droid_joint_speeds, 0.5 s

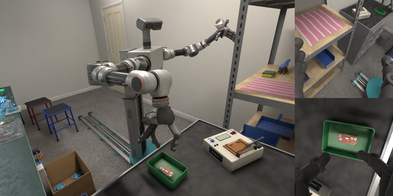R joints 56 103 -56 77 -92 80 -7, 378 -783 116, 13 -23 -97, -95 25 -19, 45, tips 0 -33 145, 23 100 132, 0 30 147, -23 100 132. L joints 86 43 -44 66 -63 89 -133, 635 233 402, 19 -85 -49, -97 -24 4, 126, tips 0 76 145, 23 -74 147, 0 -74 147, -23 -74 147. Torso joints 728. Base. Camera 495 -1228 500, -33 86 -39, 94 33 -7

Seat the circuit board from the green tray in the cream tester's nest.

[0.00, -0.42, 0.19, -0.78, -0.03, 0.46, -0.06, 0.64, 0.000, 0.000, 0.000, 0.000, 0.000, 0.000, 0.000, 0.000, 0.000, 0.000, 0.000, 0.000, 0.00, 0.01, 0.00, 0.01, 0.00, 0.00, 0.00, 0.00, 0.000, 0.000, 0.000, 0.000, 0.000, 0.000, 0.000, 0.000, 0.000, 0.000, 0.000, 0.000, 0.000, 0.000, 0.000, 0.000]
